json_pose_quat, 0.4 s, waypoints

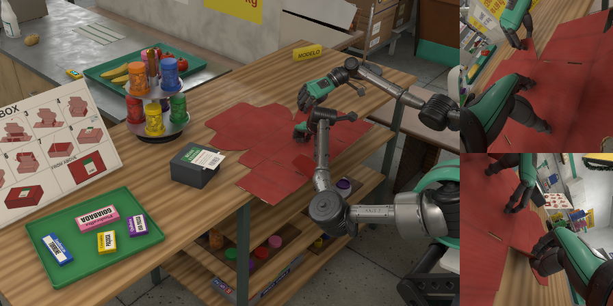R 717 -183 941, 41 18 -89, 17 95 27, 0, tips 15 33 122, 20 46 122, 4 48 124, -13 48 122, -28 49 109. L 588 -40 906, 2 -1 -100, -80 60 -2, 96, tips 15 10 124, 21 -103 125, 4 -103 125, -12 -104 122, -27 -101 104. Base. Camera -114 1103 1820, 56 -60 -58, -73 -68 -1
{"right": {"position": [0.717, -0.183, 0.941], "rotation": [0.201, 0.111, 0.966, 0.118], "gripper": 0.000, "thumb": [0.015, 0.033, 0.122], "index": [0.020, 0.046, 0.122], "middle": [0.004, 0.048, 0.124], "ring": [-0.013, 0.048, 0.122], "little": [-0.028, 0.049, 0.109]}, "left": {"position": [0.588, -0.040, 0.906], "rotation": [0.005, -0.448, 0.894, -0.009], "gripper": 0.096, "thumb": [0.015, 0.010, 0.124], "index": [0.021, -0.103, 0.125], "middle": [0.004, -0.103, 0.125], "ring": [-0.012, -0.104, 0.122], "little": [-0.027, -0.101, 0.104]}, "base": [0.000, 0.000, 0.000]}

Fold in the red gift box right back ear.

{"right": {"position": [0.710, -0.168, 0.951], "rotation": [0.211, 0.048, 0.976, -0.018], "thumb": [0.018, 0.055, 0.115], "index": [0.019, 0.035, 0.119], "middle": [0.005, 0.039, 0.121], "ring": [-0.012, 0.044, 0.120]}, "left": {"position": [0.587, -0.039, 0.893], "rotation": [-0.005, -0.446, 0.895, 0.006], "thumb": [0.015, 0.009, 0.124], "middle": [0.004, -0.106, 0.127], "little": [-0.028, -0.102, 0.103]}, "base": [0.000, 0.000, 0.001]}
